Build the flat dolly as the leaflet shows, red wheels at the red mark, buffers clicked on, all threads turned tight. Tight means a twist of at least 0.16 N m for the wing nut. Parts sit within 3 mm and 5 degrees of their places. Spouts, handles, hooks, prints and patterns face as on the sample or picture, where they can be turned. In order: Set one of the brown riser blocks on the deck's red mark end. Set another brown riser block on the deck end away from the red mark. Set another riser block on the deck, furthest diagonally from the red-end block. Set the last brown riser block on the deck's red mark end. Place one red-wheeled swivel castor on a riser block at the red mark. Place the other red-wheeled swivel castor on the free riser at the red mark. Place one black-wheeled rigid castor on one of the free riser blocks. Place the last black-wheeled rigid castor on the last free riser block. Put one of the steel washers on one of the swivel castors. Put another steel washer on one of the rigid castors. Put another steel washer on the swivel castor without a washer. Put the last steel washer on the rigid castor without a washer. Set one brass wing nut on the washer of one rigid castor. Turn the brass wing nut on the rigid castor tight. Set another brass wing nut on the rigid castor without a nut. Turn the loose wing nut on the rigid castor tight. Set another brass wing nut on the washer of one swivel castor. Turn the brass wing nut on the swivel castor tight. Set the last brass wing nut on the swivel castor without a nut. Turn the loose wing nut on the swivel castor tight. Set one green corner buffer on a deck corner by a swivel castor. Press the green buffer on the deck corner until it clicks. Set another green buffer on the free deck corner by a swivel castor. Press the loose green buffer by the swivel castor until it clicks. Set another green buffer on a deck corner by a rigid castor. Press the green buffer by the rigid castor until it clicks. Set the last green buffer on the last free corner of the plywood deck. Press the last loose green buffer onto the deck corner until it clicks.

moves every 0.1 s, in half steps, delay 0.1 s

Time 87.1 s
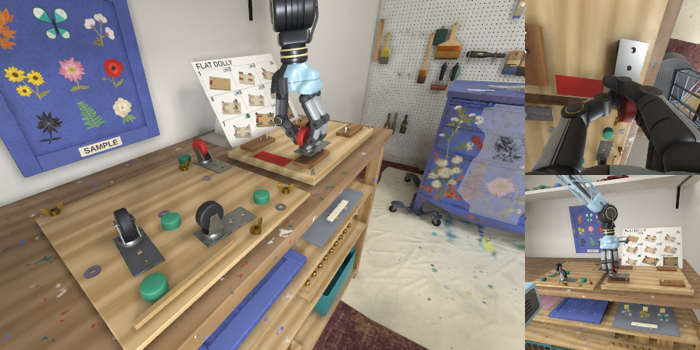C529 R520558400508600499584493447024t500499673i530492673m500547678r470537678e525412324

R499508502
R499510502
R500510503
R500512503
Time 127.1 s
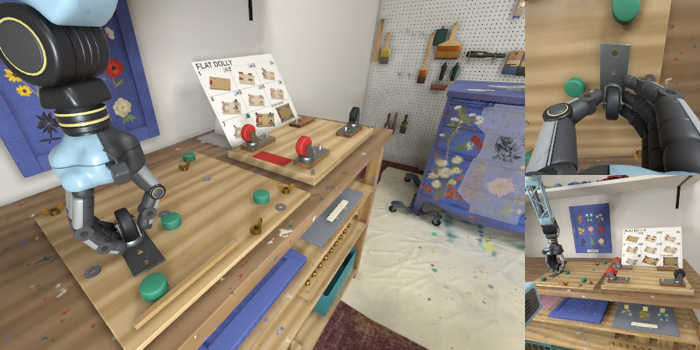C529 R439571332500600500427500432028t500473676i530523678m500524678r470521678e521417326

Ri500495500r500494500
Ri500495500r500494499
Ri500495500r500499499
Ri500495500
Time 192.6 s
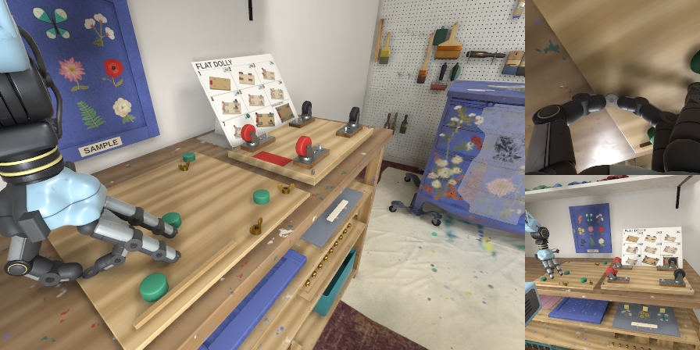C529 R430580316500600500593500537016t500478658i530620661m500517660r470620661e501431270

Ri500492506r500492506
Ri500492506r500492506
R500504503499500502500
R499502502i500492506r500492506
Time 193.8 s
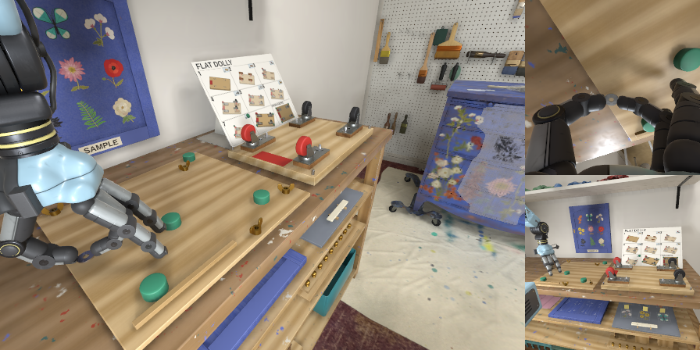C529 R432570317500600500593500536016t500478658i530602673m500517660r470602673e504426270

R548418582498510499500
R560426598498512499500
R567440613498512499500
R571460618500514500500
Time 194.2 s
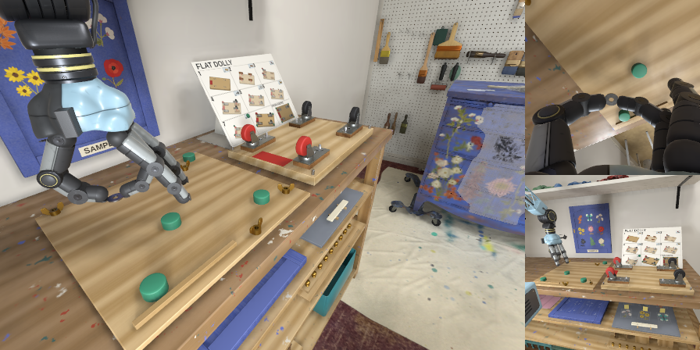C529 R442553334499600500595501530016t500478658i530600674m500517660r470601674e512416276

R572480621501514498500
R573494619500514497500
R571500618498514499500e495506518
R573504619500514500500e493506520
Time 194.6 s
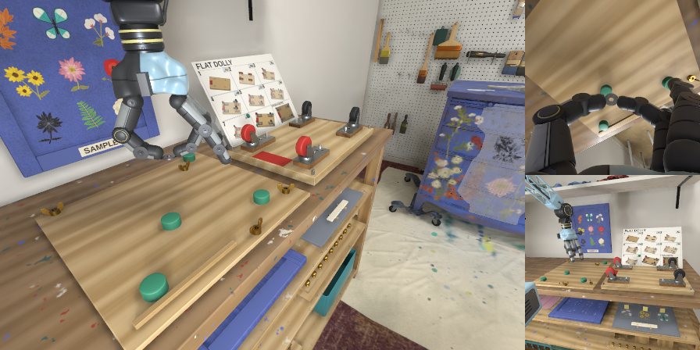C529 R457549358500600500598500520016t500478658i530600674m500517660r470601674e516412288

R573504619501512498500
R573504619501514498500
R571504618500514500500
R571504618500514500500
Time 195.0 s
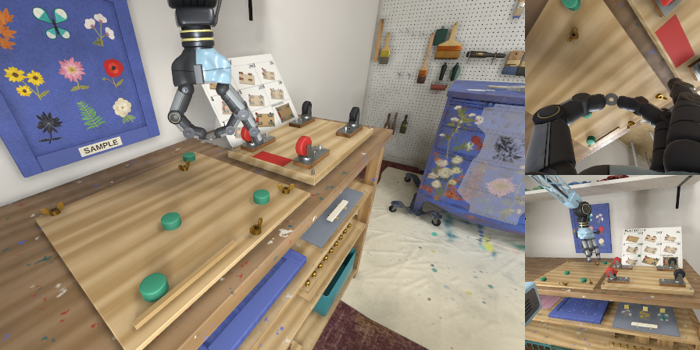C529 R472549383500600500599500510016t500478658i530600674m500517660r470601674e515414303

R572504616501514498500
R571504618501514498500
R571502618500514500500
R573502619500512500500
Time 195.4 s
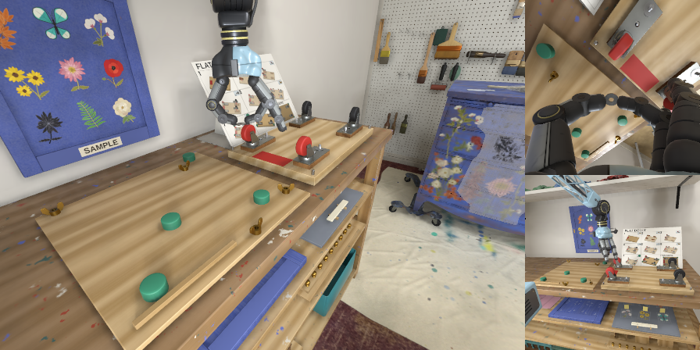C529 R486549407500600499600500500016t500478658i530600674m500517660r470601674e516418319

R571504618502514501500
R570504617503514500500e502516528
R571502618503514500500e501518530
R571504618500514500500
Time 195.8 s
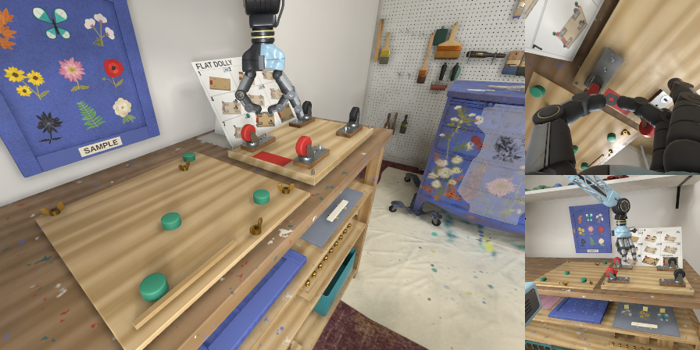C529 R501549431500600500600500491016t500478658i530600674m500517660r470601674e519425336

R572504621500514500500
R572514621502514501500
R568528619503512500500
R565540609503512500500
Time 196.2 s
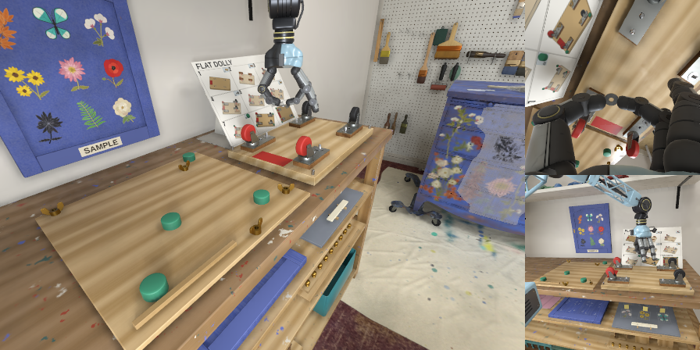C529 R516550455500600499598500481016t500478658i530600674m500517660r470601674e524435355

R558552599502512501500
R544554580502510501500
R530548555
R514536532503502500500
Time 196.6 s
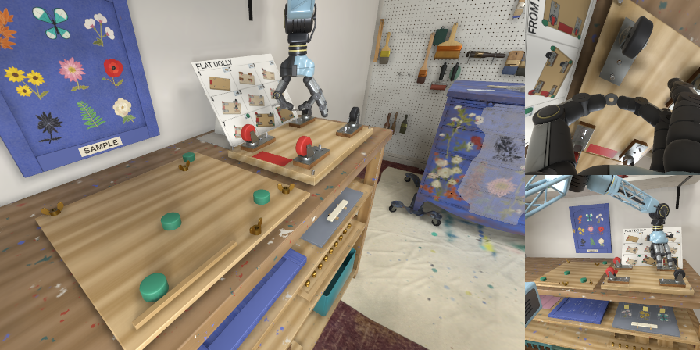C529 R528560473500600499596500473016t500478658i530600674m500517660r470601674e531449373

R504520515
R499510509
hold
hold
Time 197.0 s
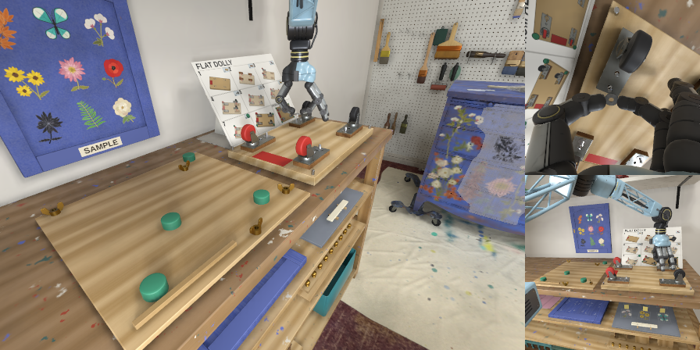C529 R529564476500600500596500473016t500478658i530600674m500517660r470601674e532453376

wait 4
R497502505
hold
hold
hold
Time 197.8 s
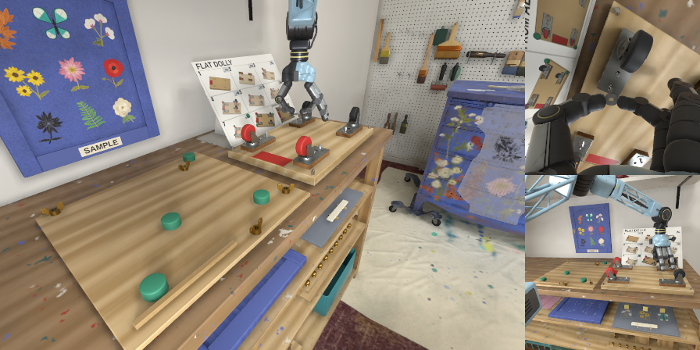C529 R528564476500600500596500473016t500478658i530600674m500517660r470601674e532453376

R501506506
R500508507
R499510509e470470459
R498512510e470472459
R499512509e471468461
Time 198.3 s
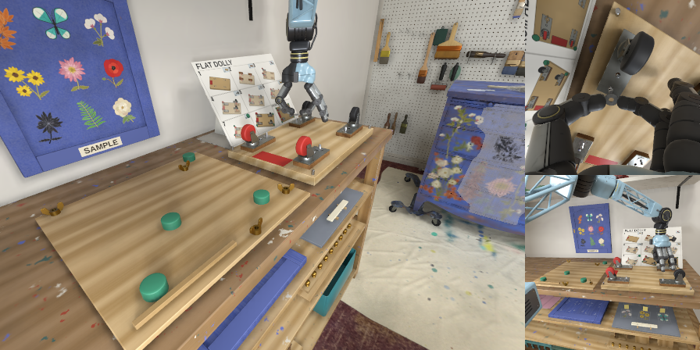C529 R528565476500600500596500473016t500478658i530600674m500517660r470601674e532454376

R501512508e473466462
R500510510499500502500
R499512509
R499510509
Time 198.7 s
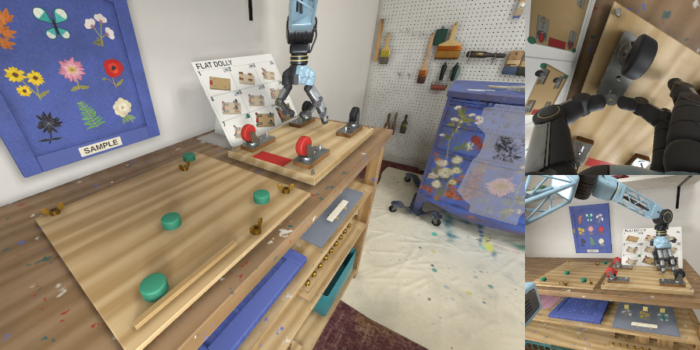C529 R529567477500600499596500473016t500478658i530600674m500517660r470601674e532456378

R498510506
R498508506
R499508504
R499510504
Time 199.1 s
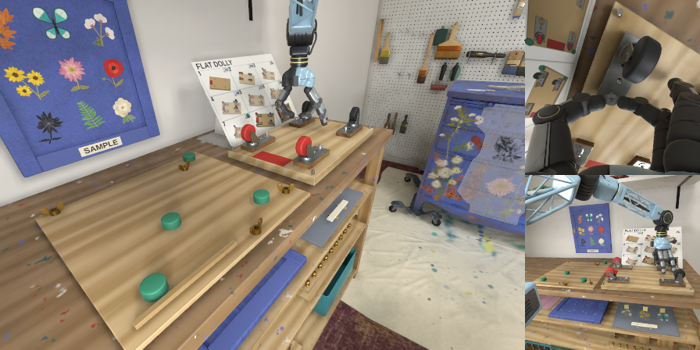C529 R528568478499600499596500473016t500478658i530600674m500517660r470601674e532457378

R499514504
R498516506
R499516504
R499514504
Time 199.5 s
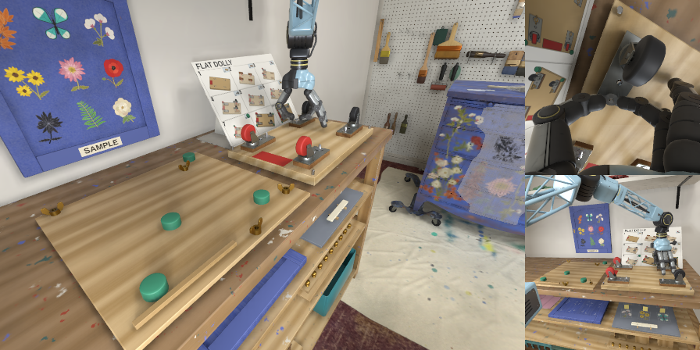C529 R529570478499600499596500473016t500478658i530600674m500517660r470601674e532459379

R499514504
R498510506
hold
R502504501
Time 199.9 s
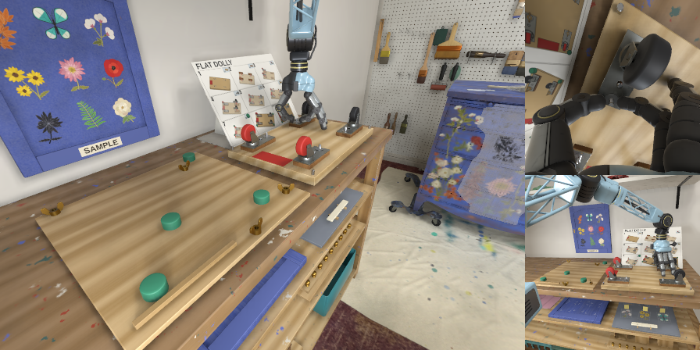C529 R529572478499600499596500473016t500478658i530600674m500517660r470601674e532459379

R500504503
hold
hold
hold
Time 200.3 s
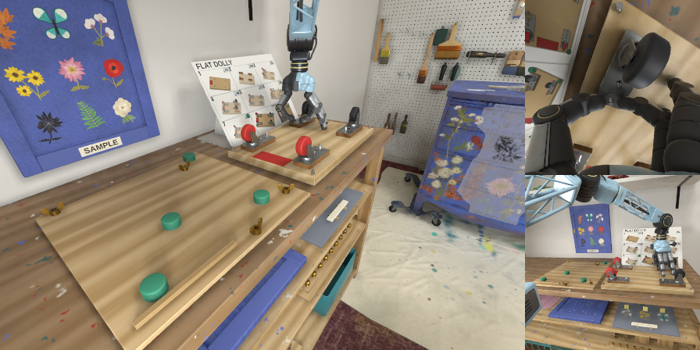C529 R529572478499600499596501473016t500478658i530600674m500517660r470601674e532459379

hold
R498504506m500497499
Rt500501500m500499500
R498504506t500499500m500501500
hold
Rt500498500m500501500
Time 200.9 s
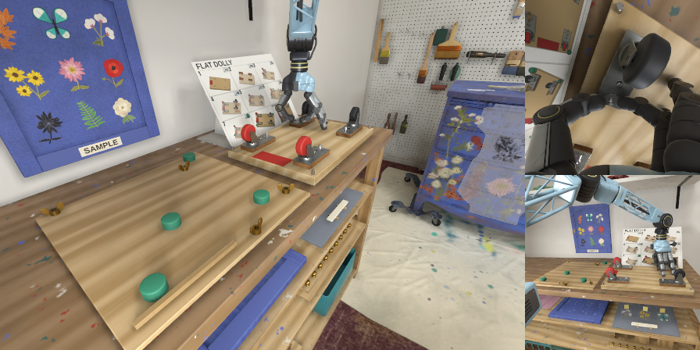C529 R529572478499600499596500473017t500478658i530600674m500517660r470601674e532459379

Rt500498500m500502500
Rt500495500m500504500
Rt500491501i500508495m500510500r500508495
Rt500489501i500516490m500510500r500515490
Rt500490501i500516490r500516489
Rt500492501i500514490r500515489
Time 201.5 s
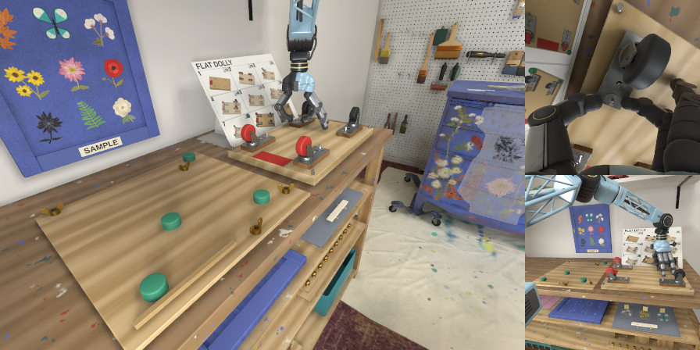C529 R529572478499600499596500473034t500469658i530610668m500527660r470610668e532459379

Rt500495500i500511492m500501500r500511492
Ri500509493r500508494
Rt500502500
hold
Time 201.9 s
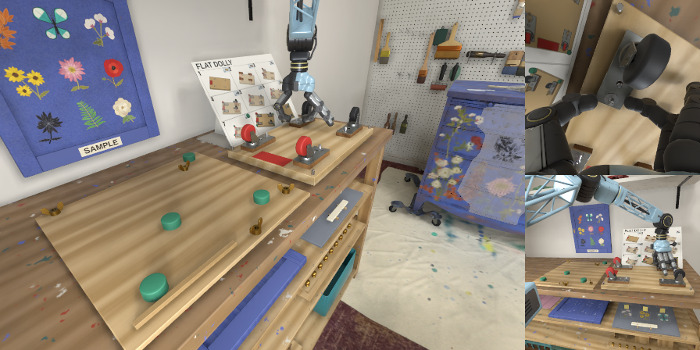C529 R529572478499600499596500473041t500464658i530623659m500528660r470623658e532459379

Rt500504500
hold
Rt500502500m500499500
Rt500503499i500497503m500496499r500497502
R498500506t500503499i500493506m500495499r500493506
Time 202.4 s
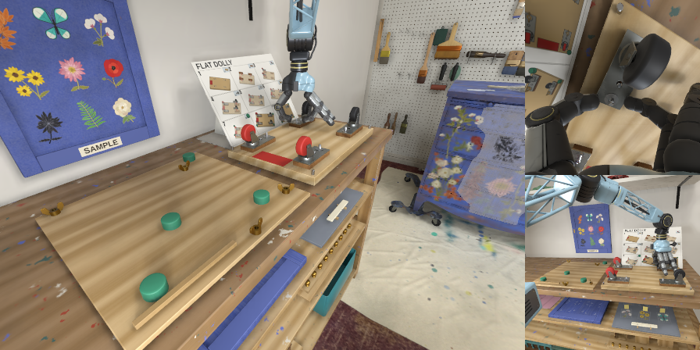C529 R529572478500600499596500473038t500468658i530625657m500528660r470624658e532459379

R498494506t500503499i500491508r500491507
R499480504t500500501i500502498m500503501r500505496
R499466504r500510491
R499458504i500505496
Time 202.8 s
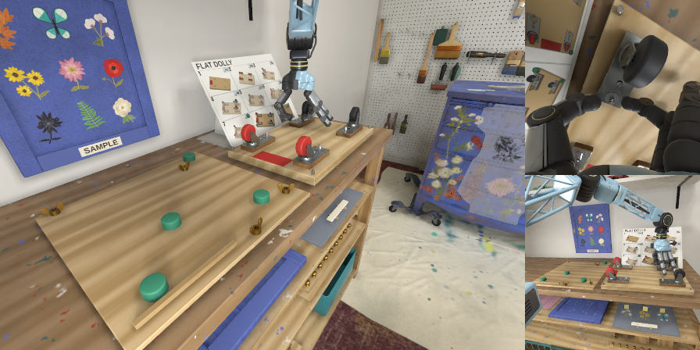C529 R529570478499600499596500473031t500470657i530618663m500525659r470614666e532458379

R499456504i500505496
R499466504i500504496
R499478504r500503497
R499492504
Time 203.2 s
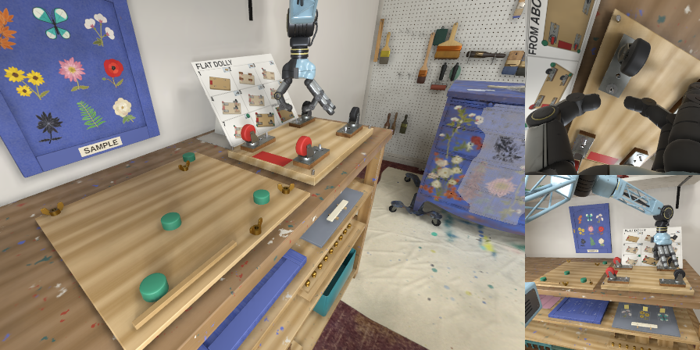C529 R529561478499600500596501473036t500469658i530623659m500528660r470621660e533454377

Ri500504496
hold
Rr500503497
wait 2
Rt500498503m500502503r500503497
Rt500487512m500515513r500503497
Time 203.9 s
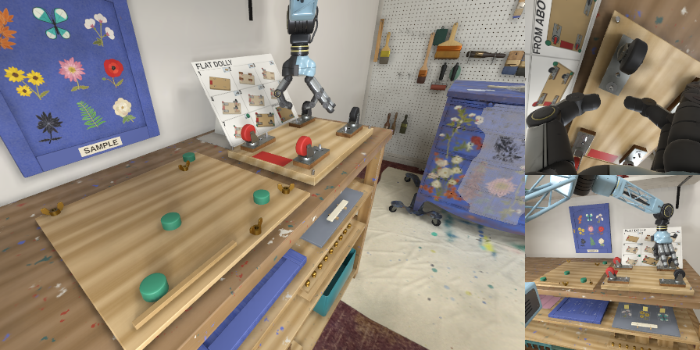C529 R529559478499600499596500473036t500469658i530621660m500528660r470619662e533453377

Rt500466520m500538519r500503497
Rt500447516m500548516r500507494
Rt500452508m500542507
hold
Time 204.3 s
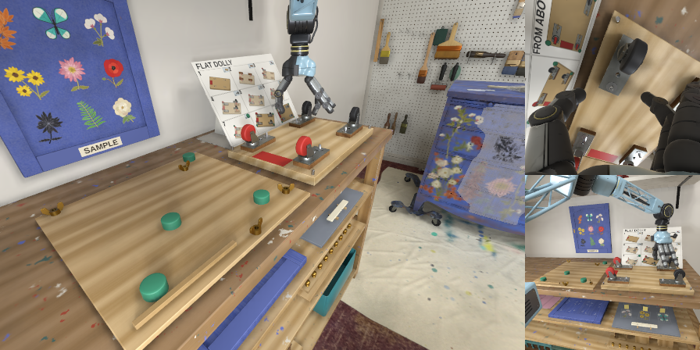C529 R529560478499600499596500473116t500431679i530621660m500570680r470619662e533453377

Rt500487497m500510498
Rt500495498m500507498
Rt500496498
Rt500501499i500503497m500499499
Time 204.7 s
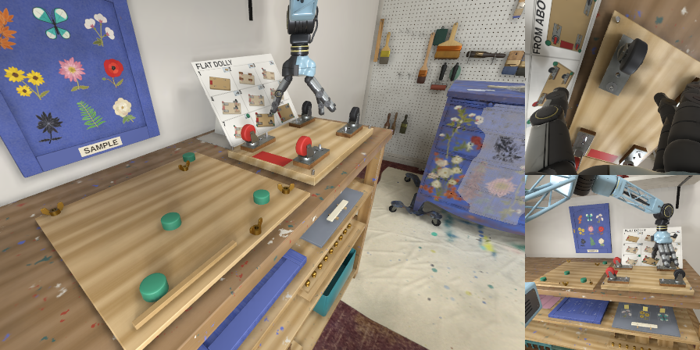C529 R529559478499600499596500473152t500410677i530621660m500588679r470624658e533453377

Rt500505499m500493500
R498502503t500509500m500489500
Rt500510500i500504496m500489500
Rt500510500m500489500
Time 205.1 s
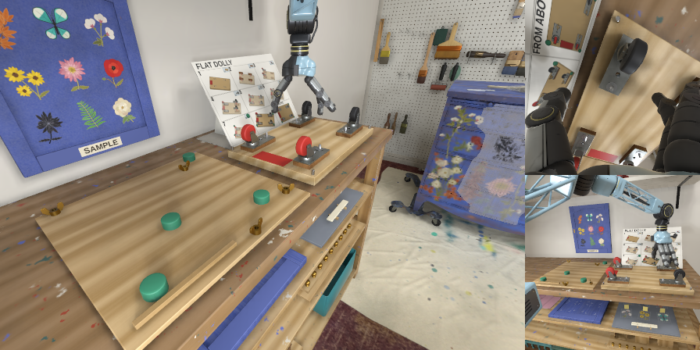C529 R528559478499600499596500473142t500415676i530620661m500580678r470624658e533453377

R498502506t500508500m500489500
Rt500507500m500489500
Rt500506500m500489500
Rt500507499m500489499
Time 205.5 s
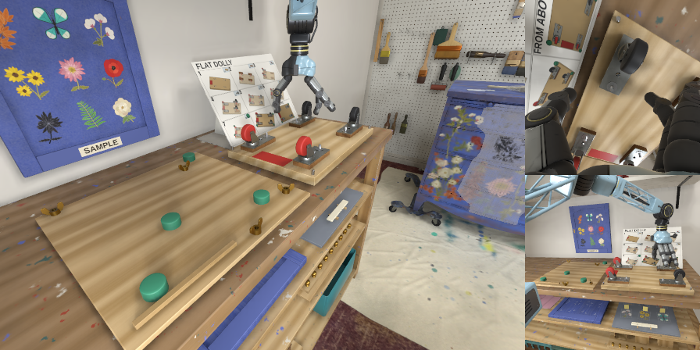C529 R528559478499600499596500473119t500425677i530620661m500567678r470624658e533453377

Rt500508499m500489500
Rt500508499m500489500
Rt500509499m500489500
Rt500509500m500488500
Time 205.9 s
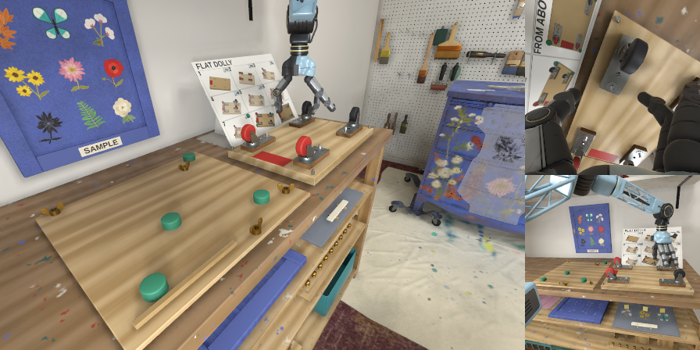C529 R528559478499600499596500473097t500433676i530620661m500554678r470624658e533453377

Rt500509500m500488500
Rt500510500m500488500
Rt500510500m500488500
Rt500510500m500488500
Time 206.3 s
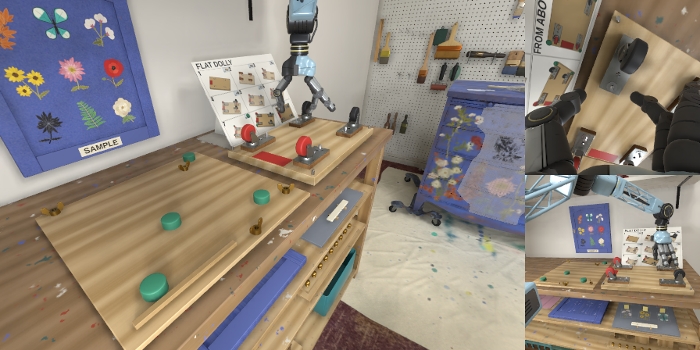C529 R528559478499600499596500473074t500443676i530620661m500540678r470624658e533453377

Rt500510500m500488500
Rt500510500m500489500
Rt500511500m500495500
Rt500512500m500495500
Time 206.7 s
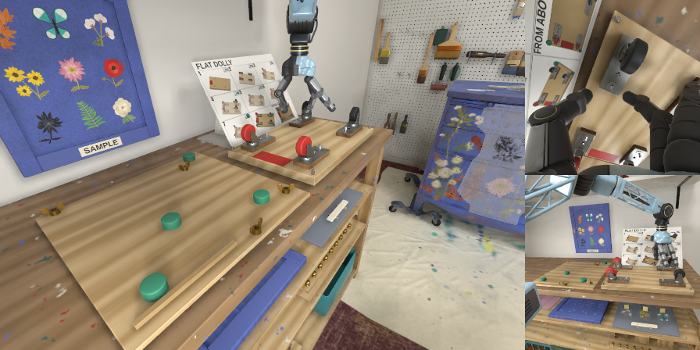C529 R528559478499600499596500473049t500454676i530620661m500527678r470624658e533453377

Rt500512500
Rt500512500m500498500
Rt500512500
Rt500502500i500504496m500496499r500500499
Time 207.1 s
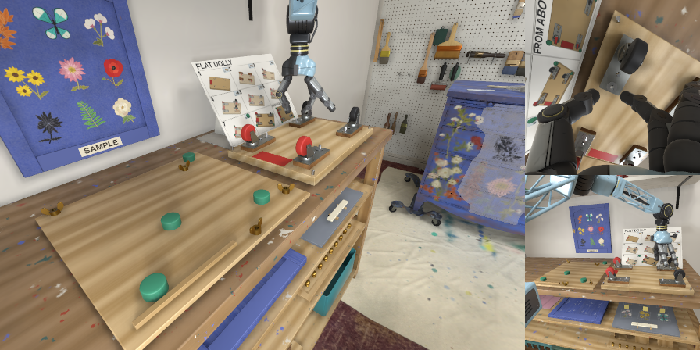C529 R528559478499600499596500473033t500467676i530620661m500524678r470624658e533453377

Rt500501500i500505496m500499500r500501499
Rt500502500m500501500
Rt500502500m500499500
R498502503t500505499i500501499m500495499r500501499
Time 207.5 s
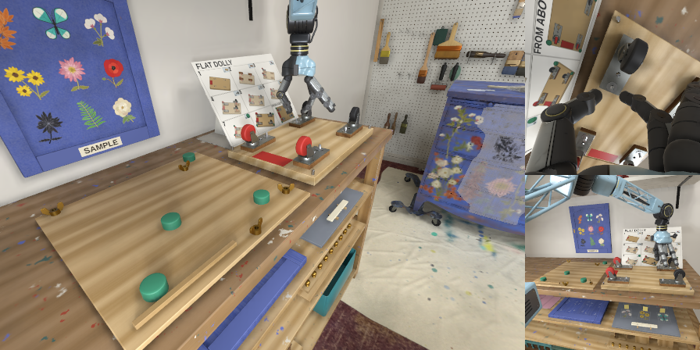C529 R528559478499600499596500473029t500471676i530622659m500523678r470622659e533453377

R494498501t500502500i500502498m500501500r500502498
R491492496500502500500t500502500i500503497r500503497
R484488491
R478484487t500501500
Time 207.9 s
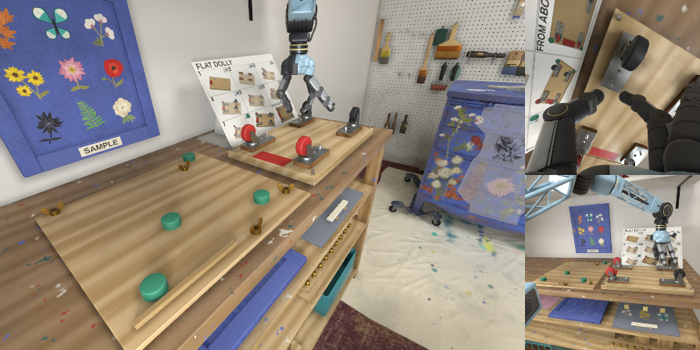C529 R527558476499600500596501472026t500473676i530622660m500523678r470622660e533452376

R472482481498502499500i500504496
R468478475498504499500
R462474471500504500500
R457472467500504500500i500504496
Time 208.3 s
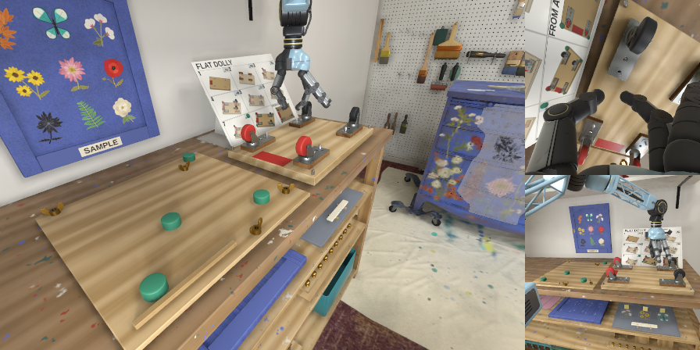C529 R521553471499600499596500470026t500474676i530622660m500524678r470622659e530448371

R453474462500504500500i500503497
R450476463500504500500
R448480459498504499500e452448405
R448484459498504499500
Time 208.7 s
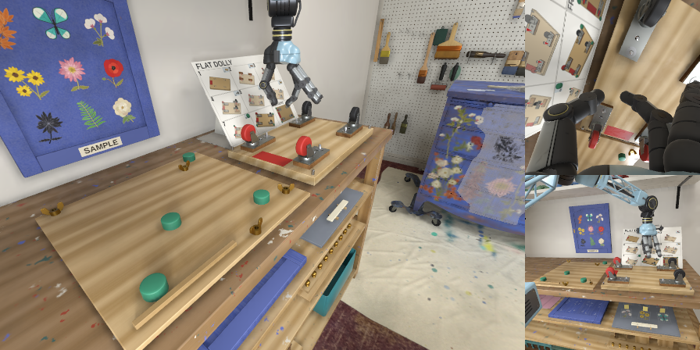C529 R512547463499600500595501468026t500474676i530621660m500524678r470622659e526442363

R448490459498504499500
R450494460500504500500i500503497
R448496459500504500500
R449500457500504500500
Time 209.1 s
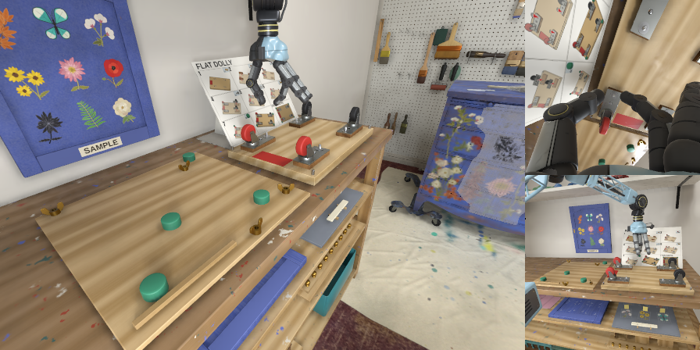C529 R501545454499600500594500465026t500474676i530621661m500524678r470622659e520439354

R449502457498504499500i500503497
R448504459498506499500
R448504459
R448502459500504500500i500503497
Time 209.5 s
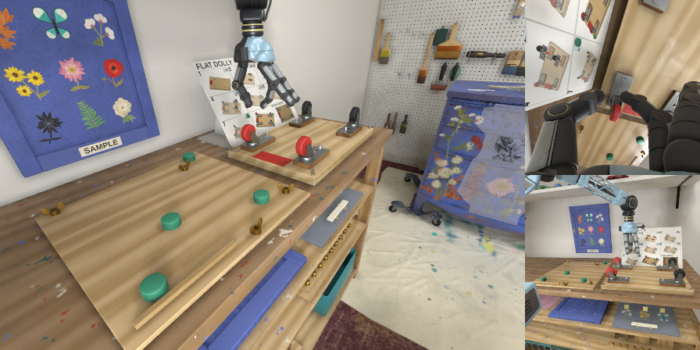C529 R491545444500600500592500461026t500474676i530619662m500524678r470622659e515436346

R449502457500504500500
R449502457500504500500i500503497
R449504457499504502500i500507494e468480414
R448504459499506502500e469482415
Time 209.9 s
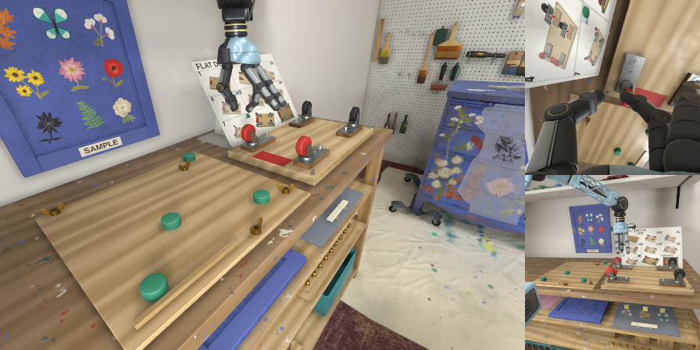C529 R481544434500600500591500459026t500474676i530617663m500524678r470622659e512435339

R447506458
R448508459500504500500
R449512457500504500500
R449518457498504499500
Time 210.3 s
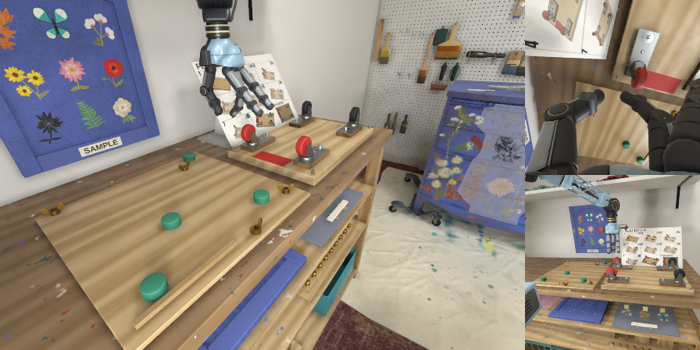C529 R470545425499600500590501455026t500474676i530625657m500524678r470622659e507435331

R449522457498504499500
R449526457500504500500
R449530457500506500500
R449534457
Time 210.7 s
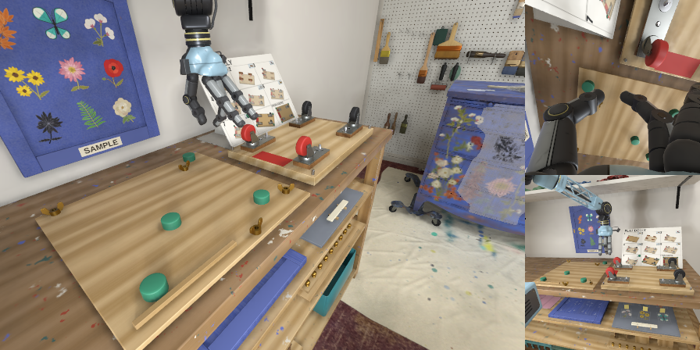C529 R460549416500600500588500453026t500474676i530625657m500524678r470622659e503437325

R450538460500504500500
R451540461499504502500
R458540463499504502500
R463540469500504500500
